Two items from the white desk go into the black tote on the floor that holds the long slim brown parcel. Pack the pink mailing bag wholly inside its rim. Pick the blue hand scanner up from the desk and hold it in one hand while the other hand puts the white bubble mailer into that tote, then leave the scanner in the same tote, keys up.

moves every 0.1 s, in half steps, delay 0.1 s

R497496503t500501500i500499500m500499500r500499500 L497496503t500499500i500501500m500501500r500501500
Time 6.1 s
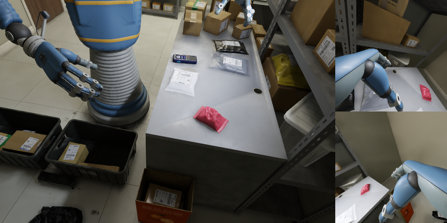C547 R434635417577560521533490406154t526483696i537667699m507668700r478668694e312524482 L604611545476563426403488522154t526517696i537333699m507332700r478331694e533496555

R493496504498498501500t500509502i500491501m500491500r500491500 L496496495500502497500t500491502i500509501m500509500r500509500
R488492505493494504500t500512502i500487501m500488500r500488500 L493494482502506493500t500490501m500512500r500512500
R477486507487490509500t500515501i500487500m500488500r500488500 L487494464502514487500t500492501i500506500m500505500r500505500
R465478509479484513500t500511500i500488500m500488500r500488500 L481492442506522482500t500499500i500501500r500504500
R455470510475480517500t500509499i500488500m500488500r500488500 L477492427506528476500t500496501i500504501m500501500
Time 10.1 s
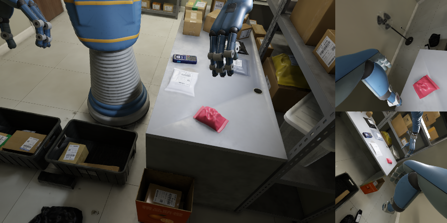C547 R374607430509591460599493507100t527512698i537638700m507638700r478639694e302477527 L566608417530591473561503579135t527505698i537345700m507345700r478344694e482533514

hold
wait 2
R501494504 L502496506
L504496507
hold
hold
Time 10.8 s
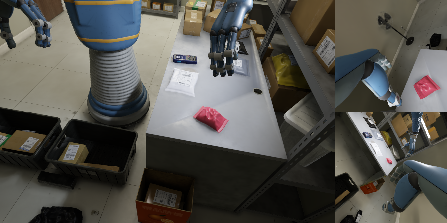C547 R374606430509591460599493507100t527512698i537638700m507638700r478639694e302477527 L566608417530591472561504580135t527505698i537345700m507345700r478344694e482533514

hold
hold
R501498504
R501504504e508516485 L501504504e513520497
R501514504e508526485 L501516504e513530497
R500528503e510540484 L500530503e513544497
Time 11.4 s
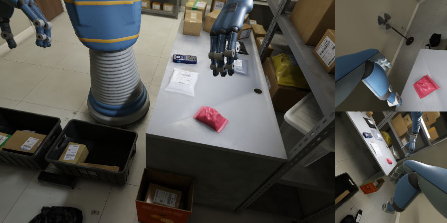C547 R374607430509591460599493507100t527512698i537638700m507638700r478639694e302477527 L567608417530591472560504580135t527505698i537345700m507345700r478344694e482533514

R501540502e508550482 L501542502e513554497
R501552502e506558479 L501552502e513562497
R501558502e502564477 L501560504e512566495
R501554504e504562480 L501556504e510564496
R501550504e507560483 L500550503e511562498
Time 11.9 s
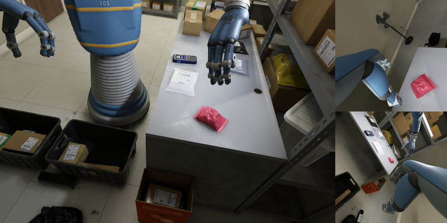C547 R374618430509591460600493507100t527512698i537638700m507638700r478639694e302487526 L567619417530591472560504580135t527505698i537345700m507345700r478344694e482542514

R501546504e509558486 L500544503e511562498
R501550504e508560482 L500548503e513564497
R500548503e508558482 L501550504e513564497
R501546502e510556484 L500548503e513560497
R501546502e508556485 L501548502e511560498
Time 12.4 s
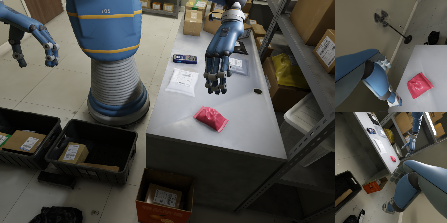C547 R374630430509591460599493507100t527512698i537638700m507638700r478639694e301498526 L567631417530591472561504580135t527505698i537345700m507345700r478344694e482554514

R501544504e509556486 L501544504e511560498
R501546504e508558485 L501548504e511562498
R500544503e509556486 L501546504e511562498
R501546502e510558484 L500548503e511562498
R501548502e510558484 L501548502e511562498
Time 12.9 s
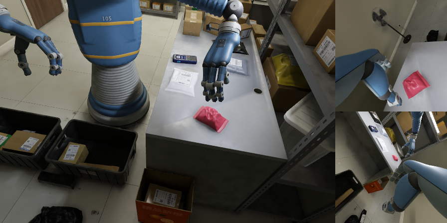C547 R374640430509591460599493507100t527512698i537638700m507638700r478639694e301510526 L567642417530591472560504580135t527505698i537345700m507345700r478344694e482565514

R501548502e510558484 L500548503e511562498
R500548503e508558485 L500548503e511562498
R500548503e508558485 L500548503e511562498
R500548503e508558485 L500550503e511562498
R500548503e509556486 L501548502e511562498
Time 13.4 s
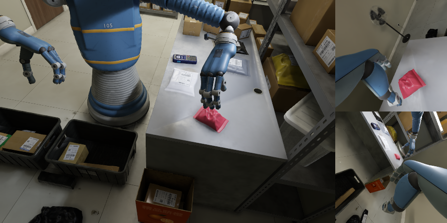C547 R374652430509591460599493507100t527512698i537638700m507638700r478639694e301521526 L567653417530591472560504580135t527505698i537345700m507345700r478344694e482576514

R500546503e509556486 L503546503e511560498
R501540504e512552489 L503540503e511558498
R503530503e515546493 L501532504e510552499
R501518502e515534493 L500520503e510540499
Re512520489 L500508503
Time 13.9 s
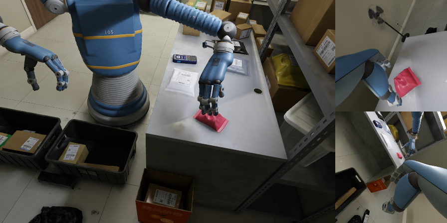C547 R374661430510591460599493507100t527512698i537638700m507638700r478639694e302531527 L567663417530591472560504580135t527505698i537345700m507345700r478344694e482587514

hold
hold
hold
hold
hold
